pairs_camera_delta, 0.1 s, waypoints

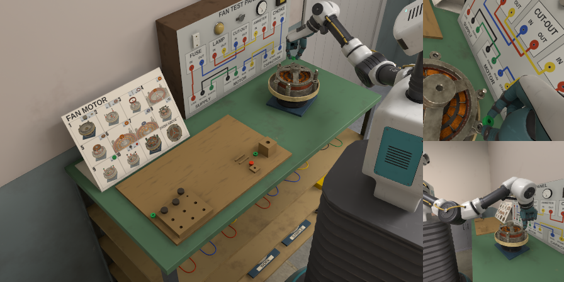R 338 -350 1760, -2 74 67, -99 -9 7, 4, tips 15 33 124, 16 59 125, 7 45 63, -10 43 56, -22 42 51. Base. Camera 1098, -4 -74 -67

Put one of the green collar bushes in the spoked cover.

position x=+2 y=+12 z=+12 rotation rx=+0.2 ry=+0.7 rz=+0.1 grip=-4 thumb thumb_x=+1 thumb_y=+14 thumb_z=-4 index index_x=+2 index_y=-14 index_z=-5 middle middle_x=+0 middle_y=+0 middle_z=+0 ring ring_x=+0 ring_y=-1 ring_z=+0 little little_x=+1 little_y=-1 little_z=+1 | base forward=+0 left=+0 turn_left=+0.0
